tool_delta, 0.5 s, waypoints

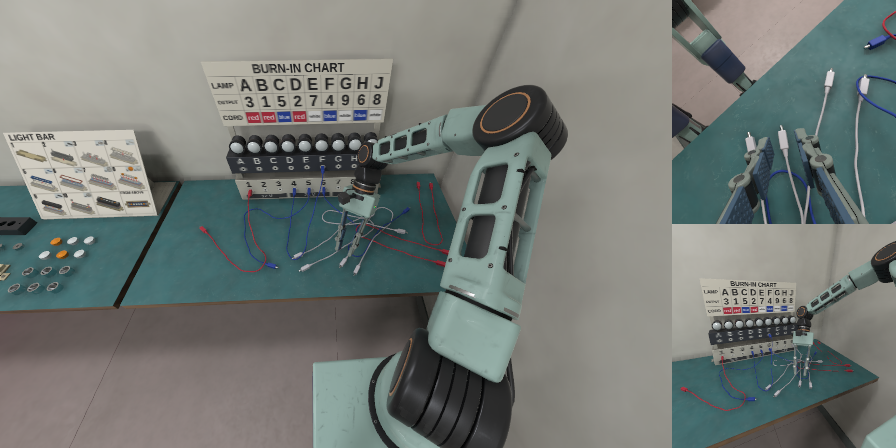R 30 640 447, -25 86 -44, -87 0 49, 30. Camera 709, 0 77 64, 100 0 0

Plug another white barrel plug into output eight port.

R495500508500499500500
